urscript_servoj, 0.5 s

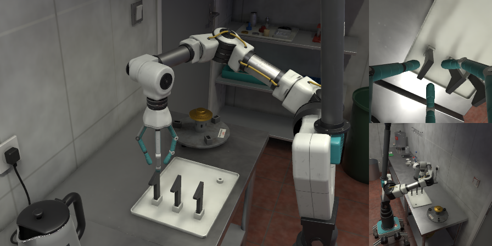R joints 121 16 -97 89 -71 89 74, 510 73 162, 0 0 -100, -100 3 0, 41, tips 0 -27 199, 23 14 199, -24 13 199. Torso joints 213. Base. Camera 37 989 897, 34 -80 -50, -92 -40 2
servoj([2.1134, 0.2739, -1.6945, 1.5605, -1.2311, 1.5523, 1.2918])
rq_move(195)
set_thumb([0.000, -0.027, 0.199])
set_index([0.023, 0.014, 0.199])
set_middle([-0.024, 0.013, 0.199])
set_torso([0.213])
set_base([0.000, 0.000, 0.0000])

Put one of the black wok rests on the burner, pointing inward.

servoj([2.1012, 0.2660, -1.6967, 1.5614, -1.2404, 1.5372, 1.2883])
rq_move(194)
set_thumb([0.000, -0.027, 0.200])
set_index([0.024, 0.014, 0.199])
set_middle([-0.024, 0.014, 0.199])
set_base([0.000, 0.000, 0.0004])
